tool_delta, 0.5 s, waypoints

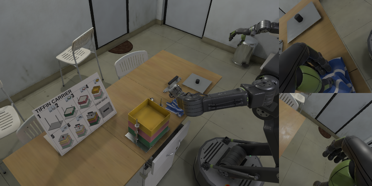R 713 792 1374, -14 98 16, -69 -21 69, 55, tips 15 12 124, 21 81 126, 4 82 125, -13 82 121, -28 84 110. L 308 1042 960, 5 100 -6, -62 -2 -79, 11, tips 15 -34 124, 21 -60 126, 4 -61 125, -13 -60 122, -28 -61 109. Base. Camera 1058, 1 69 72, 100 -1 0

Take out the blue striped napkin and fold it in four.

R500500500500500500501t500500500i500500500m500499500r500500500l500500500 L500506502500500500530t500516500i500488499m500481499r500488500l500487500 B500500500
